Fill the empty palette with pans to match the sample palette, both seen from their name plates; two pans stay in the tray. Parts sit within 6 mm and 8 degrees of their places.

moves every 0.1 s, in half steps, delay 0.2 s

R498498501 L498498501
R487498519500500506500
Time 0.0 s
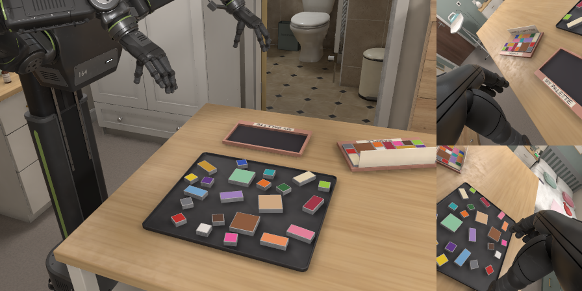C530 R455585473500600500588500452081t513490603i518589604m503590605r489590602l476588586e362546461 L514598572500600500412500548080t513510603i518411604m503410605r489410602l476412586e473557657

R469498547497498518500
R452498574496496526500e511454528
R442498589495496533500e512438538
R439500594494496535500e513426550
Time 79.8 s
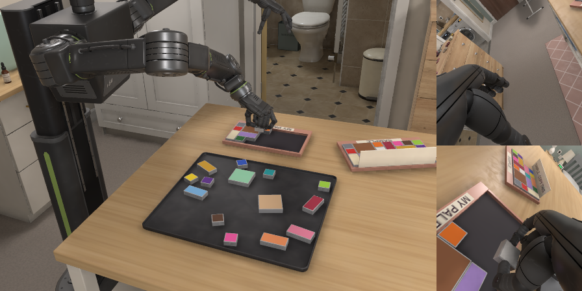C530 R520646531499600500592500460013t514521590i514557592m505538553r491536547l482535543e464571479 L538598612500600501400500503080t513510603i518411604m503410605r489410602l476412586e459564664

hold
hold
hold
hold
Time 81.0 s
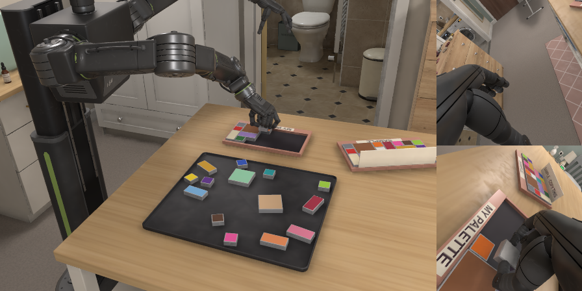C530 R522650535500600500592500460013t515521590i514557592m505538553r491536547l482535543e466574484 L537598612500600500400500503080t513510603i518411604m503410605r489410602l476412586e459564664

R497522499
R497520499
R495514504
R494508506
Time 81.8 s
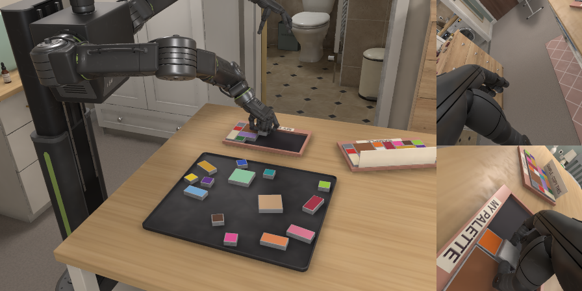C530 R522654536500600500591500459013t514522590i514557592m505538553r491536547l482535543e466576486 L538598612500600501400500503080t513510603i518411604m503410605r489410602l476412586e459564664

Rt500498500
Rt500497500i500501500
Rt500497500i500501500
R497500499i500501500
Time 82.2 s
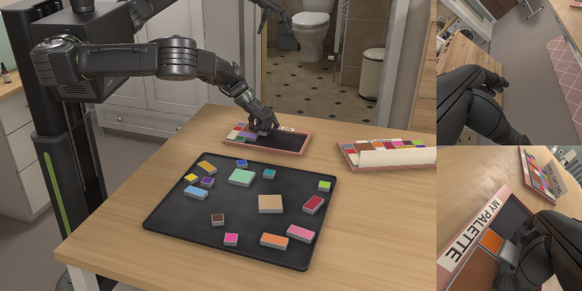C530 R521654537500600500591500459016t514520590i514560592m505538553r491536547l482535543e466577486 L538598612500600500400500503080t513510603i518411604m503410605r489410602l476412586e459564664

hold
Rt500499500i500501499
Ri500500499
hold
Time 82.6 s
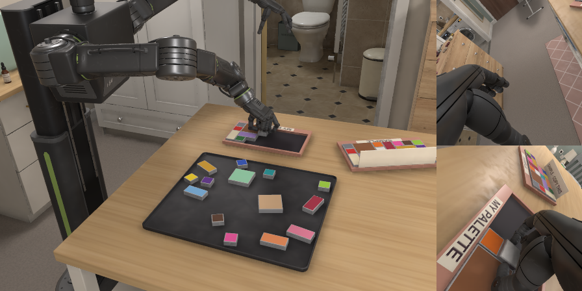C530 R521654537500600500591500459019t514518590i514561592m505538553r491536547l482535543e466577486 L537598612500600500400500503080t513510603i518411604m503410605r489410602l476412586e459564664

hold
R497490499
R497478497
R497460484m500500502r500500501l500500501
R498448465i500501500m500499505l501498502
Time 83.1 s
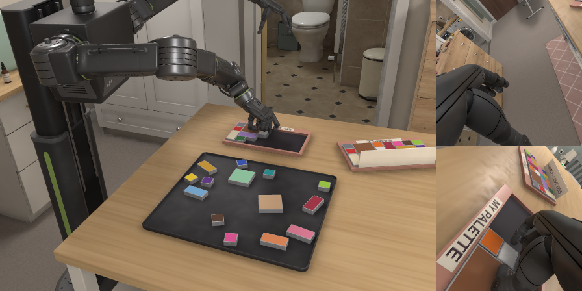C530 R521654537500600500591500459019t514517590i514561591m505538553r491536547l482535543e466576486 L538598612500600500400500503080t513510603i518411604m503410605r489410602l476412586e459564664

R498450432m500499506r500498505l500498505
R496460399500498500500m500499506r500499503l500499503
R496474371m500500504r500498503l500500502
R495486355500496500500m500500503r500499503l501500501
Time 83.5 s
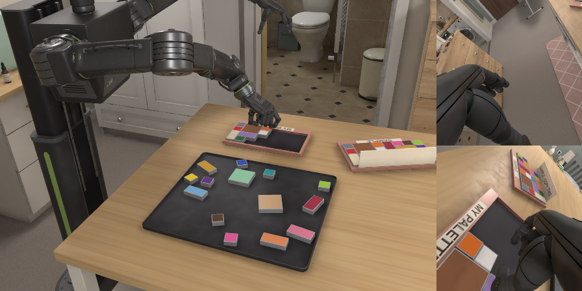C530 R521646528500600500591500460019t514517590i514562591m505536559r491534551l482533547e464571478 L538598612500600500400500503080t513510603i518411604m503410605r489410602l476412586e459564664

R495494347
R494498345501496502500l500500501
R495500349r500500502l500500501
R494504359500496500500l500500501
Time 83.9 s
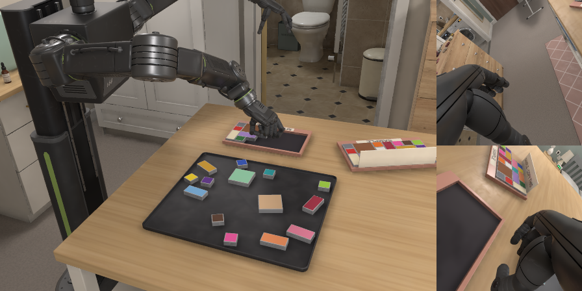C530 R521645505500600500592500461019t514517590i514562591m505536562r492533554l482533548e455568460 L537598612500600500400500503080t513510603i518411604m503410605r489410602l476412586e459564664

R494514387l500500501
R495524416l500500501
R495522451498498501500
hold
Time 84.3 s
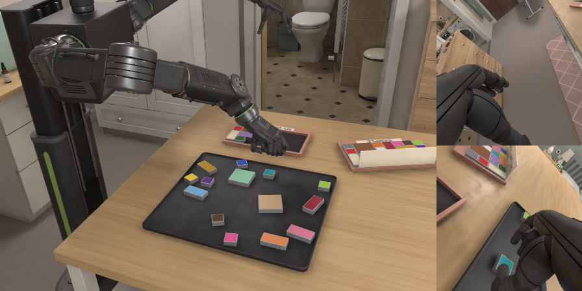C530 R520646486500600501593500463019t514517590i514562591m505536562r492533555l482533549e447569449 L537598612500600500400500503080t513510603i518411604m503410605r489410602l476412586e459564664

R497506490
hold
hold
hold
